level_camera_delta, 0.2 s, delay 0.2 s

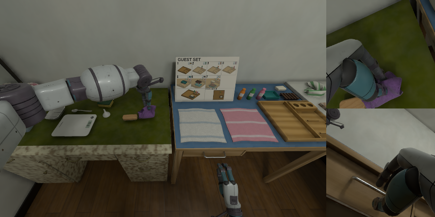R 311 739 254, -1 23 97, 1 -97 23, 26, tips 22 34 153, 30 81 155, 6 81 155. L -95 590 593, 10 94 -32, 28 -34 -90, 2, tips 21 -44 154, 31 -67 155, 6 -66 154. Base. Head 0 46. Camera 1398, 0 72 70, 100 0 0

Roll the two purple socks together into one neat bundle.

R500500500500500500499t500500499i500499500 L487533541485483494498t503473490i499517493m500505498
